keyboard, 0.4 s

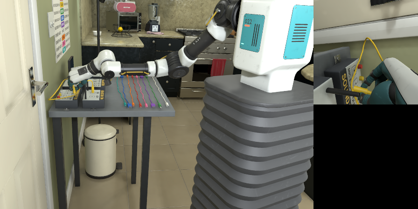R -366 407 1273, -41 75 51, -82 -6 -57, 1, tips 15 35 124, 16 56 126, 7 45 63, -10 43 56, -22 42 51. Base. Camera 1338, 2 34 94, 100 -6 0

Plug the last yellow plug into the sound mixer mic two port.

> a25 w5 i3 j3 x1
